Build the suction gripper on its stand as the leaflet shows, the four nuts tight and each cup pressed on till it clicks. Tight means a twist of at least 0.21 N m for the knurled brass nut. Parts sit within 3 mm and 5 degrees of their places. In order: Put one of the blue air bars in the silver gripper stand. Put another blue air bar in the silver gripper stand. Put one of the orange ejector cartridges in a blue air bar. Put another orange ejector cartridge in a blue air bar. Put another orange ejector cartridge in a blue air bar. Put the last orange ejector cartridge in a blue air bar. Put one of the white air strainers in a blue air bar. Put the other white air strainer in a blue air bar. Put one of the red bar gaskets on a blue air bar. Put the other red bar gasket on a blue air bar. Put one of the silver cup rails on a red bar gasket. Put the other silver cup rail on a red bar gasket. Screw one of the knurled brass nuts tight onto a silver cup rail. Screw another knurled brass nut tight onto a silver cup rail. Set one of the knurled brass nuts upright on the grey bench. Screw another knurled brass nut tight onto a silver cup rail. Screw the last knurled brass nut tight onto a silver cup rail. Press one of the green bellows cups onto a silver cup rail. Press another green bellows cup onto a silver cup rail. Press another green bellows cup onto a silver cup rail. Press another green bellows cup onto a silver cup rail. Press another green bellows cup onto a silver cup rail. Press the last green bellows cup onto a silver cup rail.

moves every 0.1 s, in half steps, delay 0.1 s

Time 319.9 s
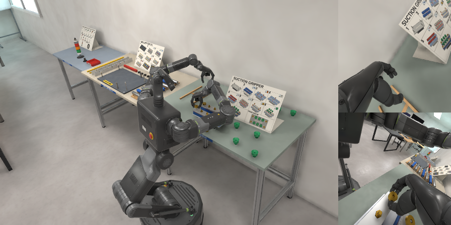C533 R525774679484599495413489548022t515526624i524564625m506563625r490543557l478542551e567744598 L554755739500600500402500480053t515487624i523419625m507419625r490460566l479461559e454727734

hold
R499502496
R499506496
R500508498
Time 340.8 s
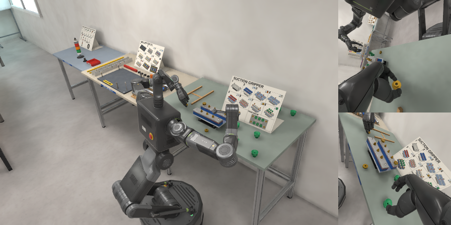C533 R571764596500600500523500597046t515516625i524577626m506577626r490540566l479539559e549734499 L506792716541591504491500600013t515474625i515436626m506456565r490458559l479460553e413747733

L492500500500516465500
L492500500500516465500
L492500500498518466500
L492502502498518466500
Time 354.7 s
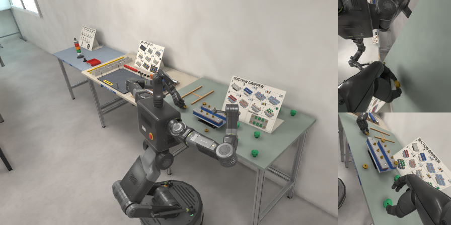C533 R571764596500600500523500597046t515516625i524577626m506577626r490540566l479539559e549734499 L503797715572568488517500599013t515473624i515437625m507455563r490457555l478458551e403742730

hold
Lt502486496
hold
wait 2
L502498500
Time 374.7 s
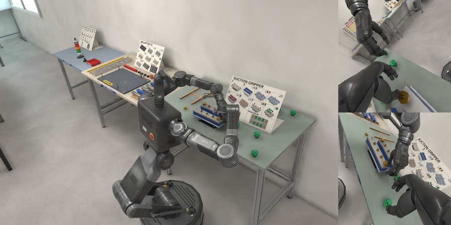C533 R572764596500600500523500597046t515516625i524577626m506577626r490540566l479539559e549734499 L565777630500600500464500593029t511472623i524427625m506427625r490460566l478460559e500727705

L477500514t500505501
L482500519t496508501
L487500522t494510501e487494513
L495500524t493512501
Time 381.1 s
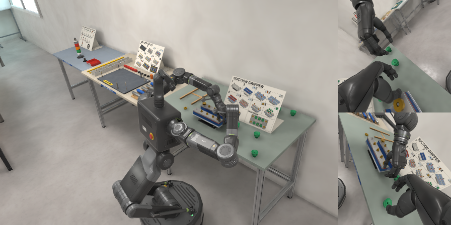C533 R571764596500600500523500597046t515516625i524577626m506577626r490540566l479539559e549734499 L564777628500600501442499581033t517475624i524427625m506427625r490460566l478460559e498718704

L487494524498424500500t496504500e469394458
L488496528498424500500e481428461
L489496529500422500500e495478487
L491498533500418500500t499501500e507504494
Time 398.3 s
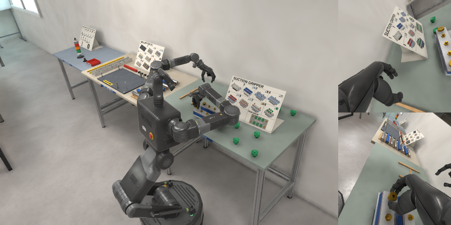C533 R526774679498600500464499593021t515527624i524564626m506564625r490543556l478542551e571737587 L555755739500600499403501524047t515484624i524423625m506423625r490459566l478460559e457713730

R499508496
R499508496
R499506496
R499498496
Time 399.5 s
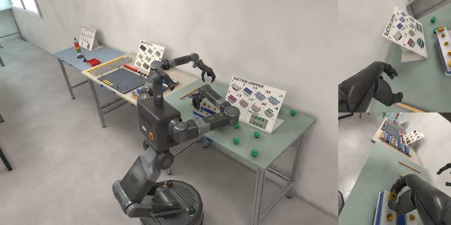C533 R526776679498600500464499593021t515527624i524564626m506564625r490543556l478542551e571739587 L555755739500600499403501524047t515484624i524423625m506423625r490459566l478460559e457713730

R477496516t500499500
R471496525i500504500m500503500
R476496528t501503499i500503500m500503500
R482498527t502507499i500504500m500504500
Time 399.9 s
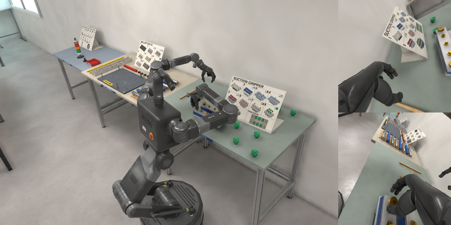C533 R522776682500600499464501593037t514513625i524565625m506565625r490543556l478542551e570737592 L555755738500600499403500524047t515484624i524423625m506423625r490459566l478460559e457713730

R492498527502500500500t500509498i500508500m500507500r500499502l500499501
R503498528t497512498i500506500r500498506l500498505
R515498521t493513498r500499505l500498504
R524498513t490510499r500499503l501499506
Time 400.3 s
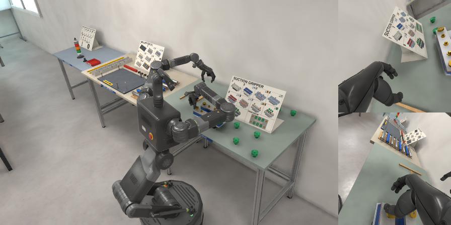C533 R520776687500600499464501593042t524515624i524572625m506572625r490541559l478540553e567737596 L555755739500600499403501524047t515484624i524423625m506423625r490459566l478460559e457713730

R531498501t489509499r500498504
R532498488t486502500l501500504
R523500476t489495501l500500502
R511500471t491490502r500500502
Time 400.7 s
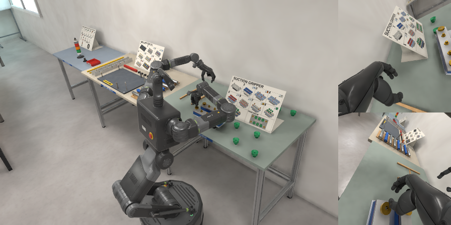C533 R525776688500600500464500593024t514533621i524573625m506572625r490539564l479539559e568738595 L555755739500600499403501524047t515484624i524423625m506423625r490459566l478460559e457713730

R499500471t496486502l500500501
R488500476t501484503r500501501
R479500482t505486502r500501501
R475500491t508490502
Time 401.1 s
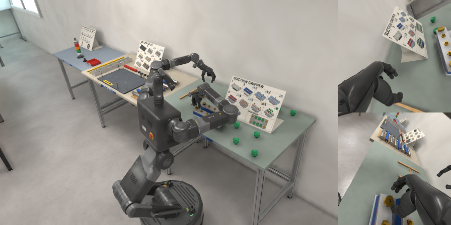C533 R526776683500600500464500593037t504520623i524573625m506572625r490540565l479539560e570738592 L555755739500600499403500524047t515484624i524423625m506423625r490459566l478460559e457713730

R476498502t511495501e495492512
R476498510t512501501
R481498517t511506500
R489498523t509511500
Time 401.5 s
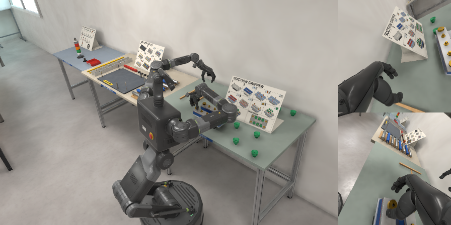C533 R521776684500600500464500593051t514506625i524573625m506572625r490540566l479539560e569737593 L555755738500600499403501524047t515484624i524423625m506423625r490459566l478460559e457713730

R502498524t504514500
R513498520t499517499
R521498509t496515499
R529498499t493513499
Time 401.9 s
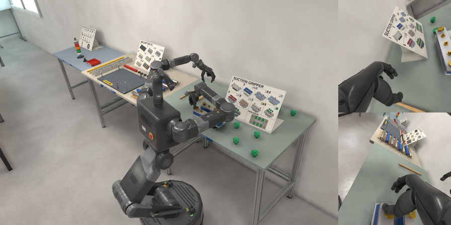C533 R521776688500600499464500593041t528516624i524573625m506572625r490540566l479539560e567737597 L555755739500600499403501524047t515484624i524423625m506423625r490459566l478460559e457713730

R530498489t490507500
R526500479t488499501
R516502473t486491502
R510502473t483484503
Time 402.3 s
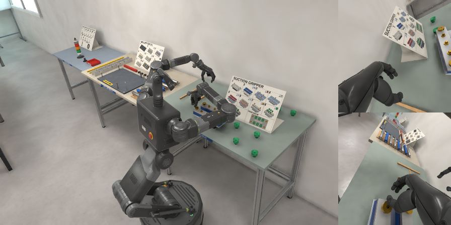C533 R525776686499600500464500593018t525539620i524573625m506572625r490540566l479539560e568738594 L555755739500600499403501524047t515484624i524423625m506423625r490459566l478460559e457713730

R500502473t483477504
R492504477t484470505
R490504484t487464505
R489504490t490458505
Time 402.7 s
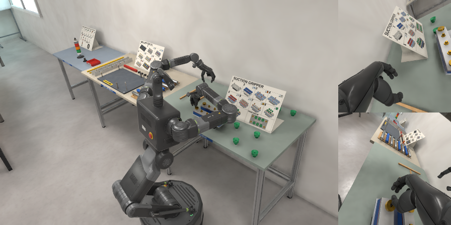C533 R523776684499600501464499593014t512544618i524573625m506572625r490540566l479539560e570738592 L555755739500600499403501524047t515484624i524423625m506423625r490459566l478460559e457713730

R489504498t494454504
R493506506t496453502
R502508510t500454501
R513510509t502458499
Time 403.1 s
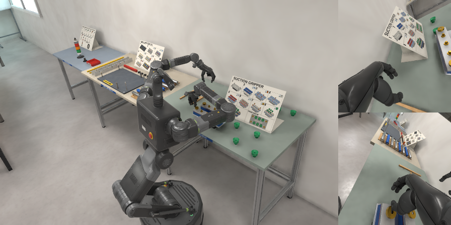C533 R519775687500600501463499593029t508529622i524573625m506572625r490540566l479539560e568738595 L555755739500600499403501524047t515484624i524423625m506423625r490459566l478460559e457713730

R522510505t503463499e498500507
R528512497t503467498
R534512486t502471499
R533514476t499473499
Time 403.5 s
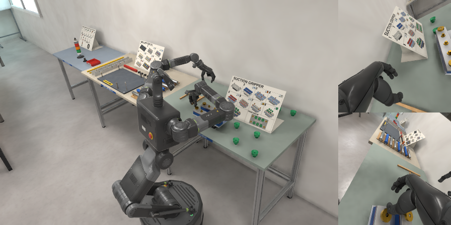C533 R521775690500600500463499593036t518521624i524573625m506572625r490540566l479539560e567737597 L555755739500600499403501524047t515484624i524423625m506423625r490459566l478460559e457713730

R530514470t496475499
R524514470t492473500
R520512471t490471500
R517510475t490469502
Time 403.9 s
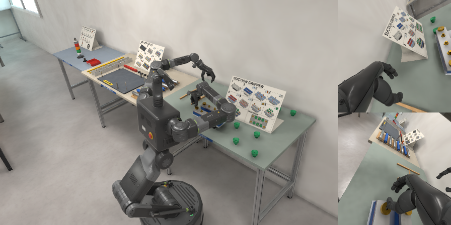C533 R524775687499600501464499593024t523533620i524573625m506572625r490540566l479539560e569738594 L555755739500600499403501524047t515484624i524423625m506423625r490459566l478460559e457713730

Rt489467503
R514508482t488467503
Rt486467503
Rt486467503
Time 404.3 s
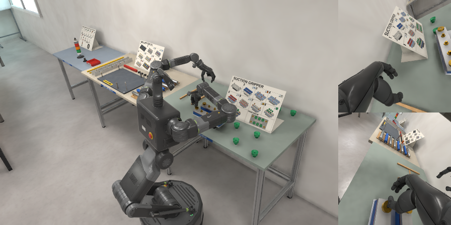C533 R524775686499600501464499593021t522537618i524573625m506572625r490540566l479539560e569738593 L555755739500600499403501524047t515484624i524423625m506423625r490459566l478460559e457713730

Rt485466504
Rt485466504
Rt484467504
Rt484467503
Rt484467503
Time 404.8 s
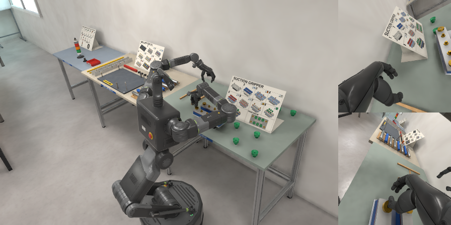C533 R524775686499600501464499593020t521537618i524573625m506572625r490540566l479539560e569738593 L555755739501600499403501524047t515484624i524423625m506423625r490459566l478460559e457713730

R514508482t483467503
R510508475
R504510474
R498508476
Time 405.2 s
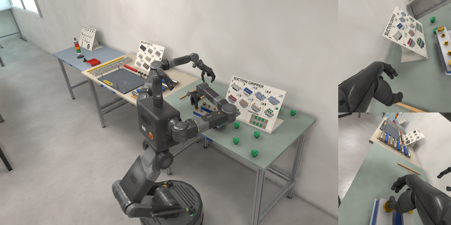C533 R523776685499600501464499593018t517539617i524573625m506572625r490540566l479539560e569738592 L555755739500600499403501524047t515484624i524423625m506423625r490459566l478460559e458713730

R496508482t488464504
R494508491t491463505
R494508499t495463505
R498508507t498465505
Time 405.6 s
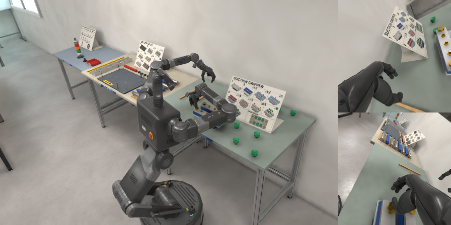C533 R521776685499600501464499593020t510538617i524573625m506572625r490540566l479539560e569738593 L555755739500600499403501524047t515484624i524423625m506423625r490459566l478460559e457713730

R504510509t502468504
R511512510t504471503
R518512506t504475502
R525512500t503478502
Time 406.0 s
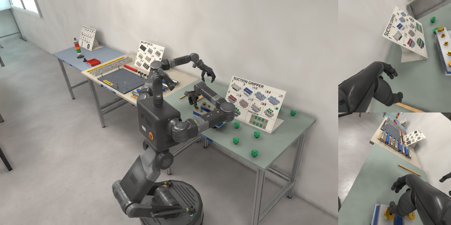C533 R520775688500600500463500593032t512525621i524573625m506572625r490540566l479539560e567737597 L555755739500600499403501524047t515484624i524423625m506423625r490459566l478460559e457713730

R529514491t502480501
R530514480t498481501
R526514473t495481501
R521514468e512502472
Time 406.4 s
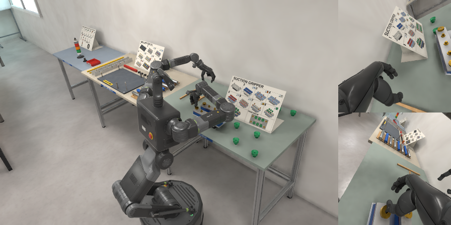C533 R523775689499600500464500593030t522527620i524573625m506572625r490540566l479539560e568738596 L555755739500600499403501524047t515484624i524423625m506423625r490459566l478460559e457713730

R515512468t491476503
R509510467t490473504
R499510469t489470505
R494510475t490467505
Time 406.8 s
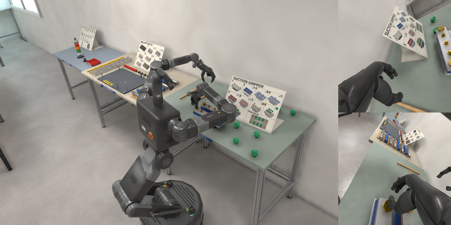C533 R524776685499600501464499593019t520539617i524573625m506572625r490540566l479539560e569737592 L555755739500600499403501524047t515484624i524423625m506423625r490459566l478460559e457713730

R490508482
R488512493t495466506
R491516504t497470505
R495518514
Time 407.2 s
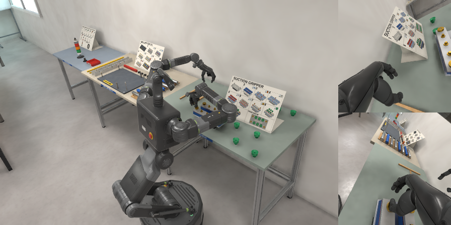C533 R521775684500600501464499593027t514530618i524573625m506572625r490540566l479539560e569737593 L555754738500600499403501524047t515484624i524423625m506423625r490459566l478460559e457713730

R502522518t498479503
R508522517t499484502
R517524510t498491502
R526524504t496496502
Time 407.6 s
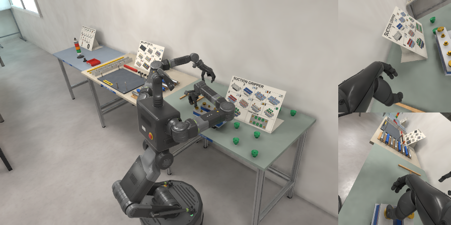C533 R520774687500600499464501593044t517513621i524573625m506572625r490540566l479539560e567736597 L555755738500600499403501524047t515484624i524423625m506423625r490459566l478460559e457713730

R530524495t494501502
R532524488t491503501
R530524480t489503501
R525524477502496500500t487499502
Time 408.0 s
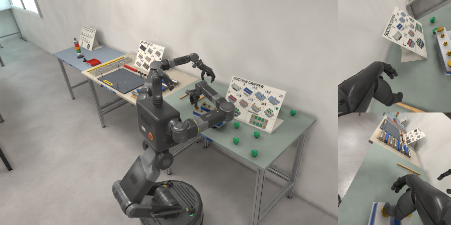C533 R523774687500600499464501593038t523519621i524573625m506572625r490540566l479539560e567737596 L554754738501600499403501524047t515484624i524423625m506423625r490459566l478460559e457713730

R524522480502474500500t486496503
R528518487502446500500t485492503
R522516489502422500500t484488504
R508514484502406500500t484485503
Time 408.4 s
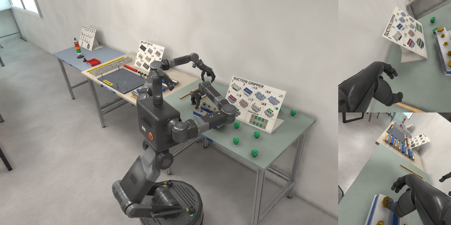C533 R526774684500600499448501586027t519531620i524573625m506572625r490540566l479539560e569740594 L555754738501600499403501524047t515484624i524423625m506423625r490459566l478460559e457713730

R499514480502398500500t485482504
R497514478500396500500t487479504e466514557
R497514480500396502500t495483503e462492563
R492502483500396502500t508501501e454458566
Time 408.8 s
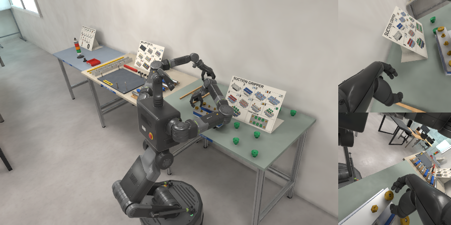C533 R527776681501600499406501534040t504517624i524573625m506573625r490540566l479539560e564745603 L555755739500600499403501524047t515484624i524423625m506423625r490459566l478460559e457713730

R493500487500404500500t511506500e450440565
R496500493500416500500t509507500e446440558
R499502496500444500500e459464543
R501502496500472500500
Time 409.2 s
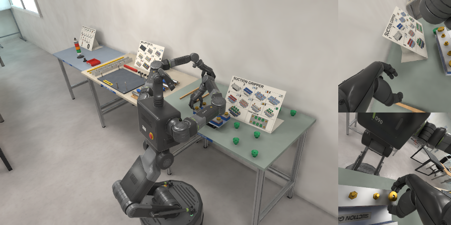C533 R526777679500600500406500467039t513519624i524573625m506573625r490540566l479539560e555735615 L555755739500600499403501524047t515484624i524423625m506423625r490459566l478460559e457713730

hold
R501500496500498500500
hold
R498498499
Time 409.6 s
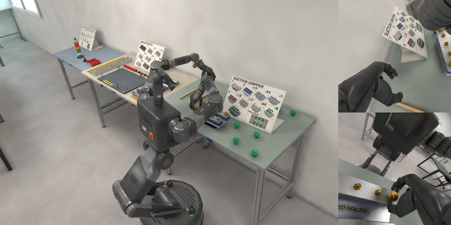C533 R526777679500600500410500456037t515520624i524573625m506573625r490540566l479539560e552733617 L555755739500600499403500524047t515484624i524423625m506423625r490459566l478460559e457713730

hold
hold
R499496496
R499494496
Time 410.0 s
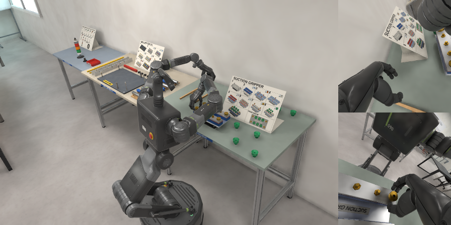C533 R526777679500600500410500455037t515520624i524573625m506573625r490540566l479539560e552733618 L555755739500600499403501524047t515484624i524423625m506423625r490459566l478460559e457713730

R497494497
hold
hold
hold
